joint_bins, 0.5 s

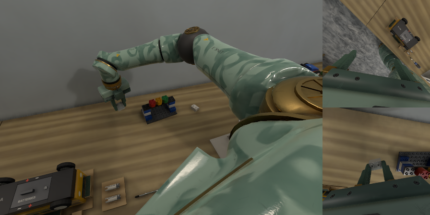R joints 85 35 -99 75 -120 86 26, 546 -232 96, 0 1 -100, -16 -99 -1, 31. L joints 3 139 6 110 164 -91 45, 372 375 427, 0 0 -100, 0 -100 0, 110. Torso joints 368. Base. Head -45 50. Camera 110 -54 600, 45 -45 -77, -71 -71 0

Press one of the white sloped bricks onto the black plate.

131 142 136 145 122 141 195 0 128 128 128 128 128 128 128 255 128 128 128 128 128 128
